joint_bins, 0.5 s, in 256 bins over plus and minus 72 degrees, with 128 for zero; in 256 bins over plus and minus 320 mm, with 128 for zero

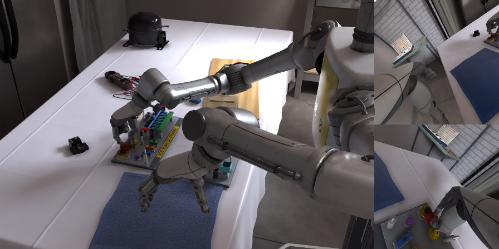R joints 45 32 -45 97 34 -73 35, 715 -117 53, 1 -1 -100, 93 36 0, 1, tips 17 39 134, 17 63 135, 7 48 68, -11 46 61. L joints 68 110 -62 131 -99 55 -131, 453 359 257, 0 0 -100, -100 0 0, 104, tips 9 10 133, 25 -112 135, 6 -113 135, -11 -113 131. Torso joints 660. Base. Camera 327 1006 875, 13 -83 -54, -99 -15 -1

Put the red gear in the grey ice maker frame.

129 128 128 128 128 127 128 0 128 128 128 128 128 128 128 128 128 128 128 128 128 128 128 128 128 128 128 255 128 128 128 128 128 128 128 128 128 128 128 128 128 128 128 128
